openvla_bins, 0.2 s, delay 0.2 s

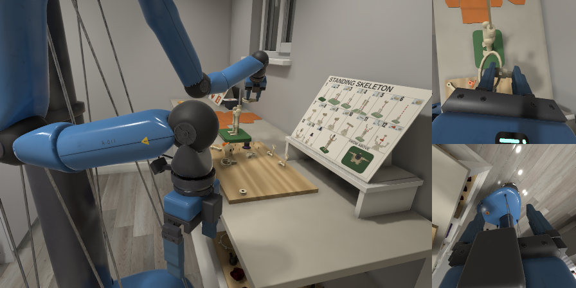R -39 183 442, -3 94 35, -49 29 -82, 94. L 181 -228 1233, -1 56 83, 100 3 0, 37. Base. Camera 466, 2 -94 -35

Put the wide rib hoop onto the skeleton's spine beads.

128 128 128 128 128 128 255 116 109 143 128 115 123 73 128 128 128
